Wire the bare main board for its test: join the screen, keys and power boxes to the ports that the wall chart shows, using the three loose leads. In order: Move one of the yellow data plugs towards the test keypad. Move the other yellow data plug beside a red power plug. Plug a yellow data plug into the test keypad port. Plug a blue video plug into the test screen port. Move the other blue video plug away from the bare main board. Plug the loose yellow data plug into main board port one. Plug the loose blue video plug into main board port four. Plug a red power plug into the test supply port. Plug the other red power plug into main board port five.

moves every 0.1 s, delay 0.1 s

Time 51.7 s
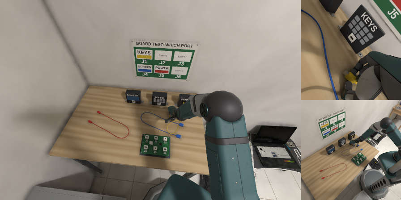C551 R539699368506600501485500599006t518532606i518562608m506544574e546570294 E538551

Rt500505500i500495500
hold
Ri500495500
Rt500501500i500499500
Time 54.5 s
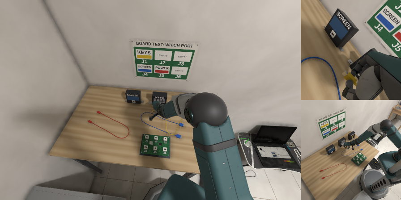C551 R506688374496599514474486596000t518535606i519556608m506545563e533568291 E538551

R437500506507495509500
R437500503507495509500
R437501501506495509500
R437501499505495509500
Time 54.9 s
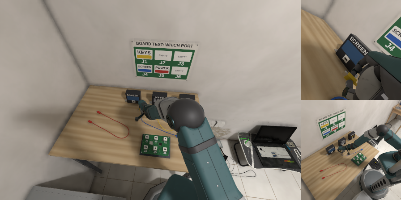C551 R479688377483596523470473591000t518535606i519556608m506545563e522575292 E538551

R438502497505495509500
R439506498505495509500
R442509500504496509500
R452513501503496508500
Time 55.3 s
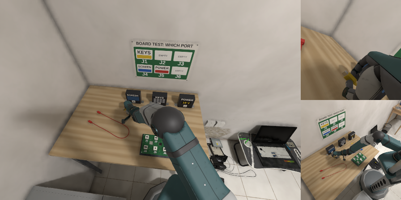C551 R452689378469591527467463587000t518535606i519556608m506545563e510585292 E538551

R464514501503497505500
R477513501502498503500
R486512501
R493508500500499501500
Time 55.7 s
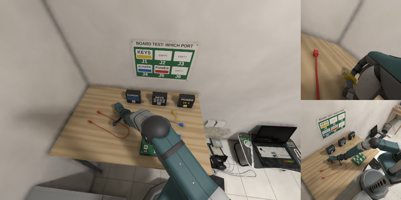C551 R436695379461588529466458584000t518535606i519556608m506545563e504597292 E538551

hold
R500502499500500500500
hold
hold
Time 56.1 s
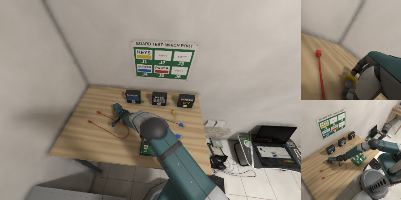C551 R434696378461587528466457584000t517535606i519556608m506545563e503599292 E538551

R497500502
R493498504500500501500
R488497507499500501500
R484496508499500501500
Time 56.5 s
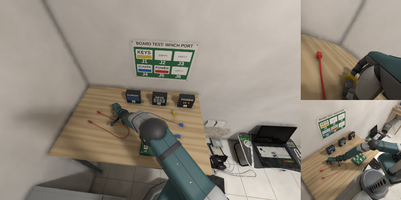C551 R432696379460587528466457584000t518535606i519556608m506545563e502600292 E538551

R481497509499500502500
R481499508499500502500
R481501508499499501500
R482503507499499501500
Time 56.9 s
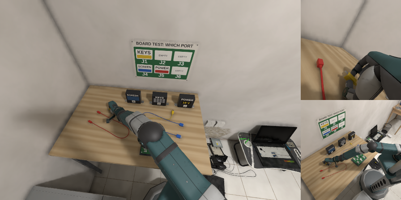C551 R423695383458587526466459585000t518535606i519556608m506545563e500607292 E538551

R485506506
R490506505500500501500
R495504503500500501500
hold
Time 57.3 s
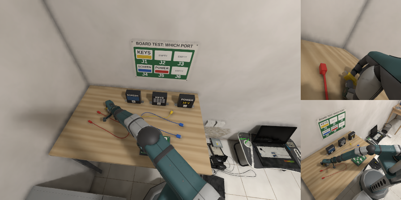C551 R417696386457587524466459585000t518535606i519556608m506545563e498616292 E538551

hold
hold
hold
hold
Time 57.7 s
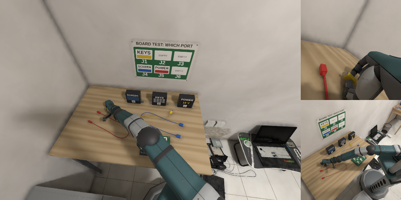C551 R417696386457587524466459585000t518535606i519556608m506545563e498617292 E538551

hold
Rt501507497i501493496
R501503500t500501500i500499500
R501502500t500498500i500502500
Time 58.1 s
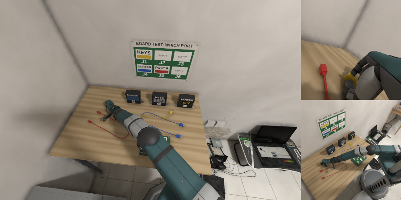C551 R417696386457587524466459585000t517535606i518556608m506545563e498617292 E538551

R501501500t500495500i500504500
R501500500t500490500i499510499m500499502
R501499500t499485502i498514499m500499506
R501496500t499486500i499510499m500498507
